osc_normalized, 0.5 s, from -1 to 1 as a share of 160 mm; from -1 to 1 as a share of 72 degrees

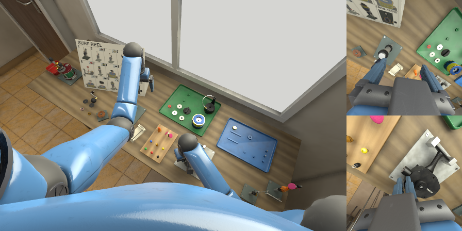R 318 -20 63, 0 0 -100, 43 -90 0, 11. L 616 235 217, 0 0 -100, 0 -100 0, 94. Base. Camera 97 8 896, 48 6 -87, 12 -99 0

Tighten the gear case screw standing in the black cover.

[-0.152, -0.107, -0.001, 0.000, 0.000, 0.000, 0.78, 0.000, 0.000, 0.000, 0.000, 0.000, 0.000, -1.00, 0.002, -0.001, 0.000]
